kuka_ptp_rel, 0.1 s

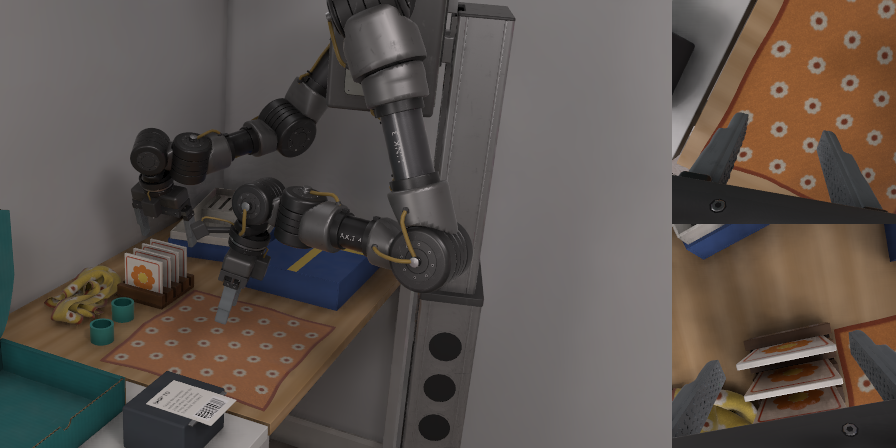R joints 27 -5 -50 66 37 -106 114, 481 -86 878, -8 -28 -96, -96 27 0, 106. L joints -26 17 -20 127 6 -84 20, 273 234 893, 25 0 -97, 1 -100 0, 60. Torso joints 945. Base. Camera -28 1491 1560, 9 -93 -36, -99 -12 7

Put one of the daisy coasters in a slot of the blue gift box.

R: PTP_REL {A1 -0.36, A2 -0.53, A3 0.77, A4 -1.50, A5 -0.21, A6 1.65, A7 -0.22}
L: PTP_REL {A1 -0.02, A2 0.17, A3 -0.16, A4 0.07, A5 -0.02, A6 0.04, A7 0.25}
